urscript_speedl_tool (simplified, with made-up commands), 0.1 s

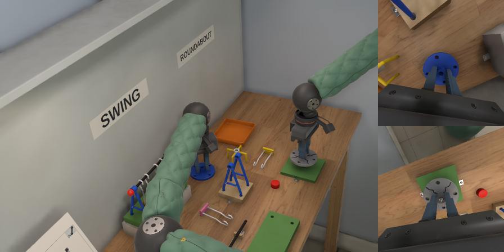R 285 911 1145, 0 100 0, -58 0 -81, 20. L -52 956 1164, 0 100 0, -97 0 -26, 22. Base. Camera 980, -6 56 83, 99 10 0

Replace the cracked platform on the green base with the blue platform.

right: speedl(in_tool([-0.004, 0.000, -0.105, 0.00, 0.00, 0.00]), a=5)
right: rq_move(226)
left: speedl(in_tool([0.000, 0.000, 0.000, 0.00, 0.00, 0.00]), a=5)
left: rq_move(225)
set_base([0.000, 0.000, 0.00])
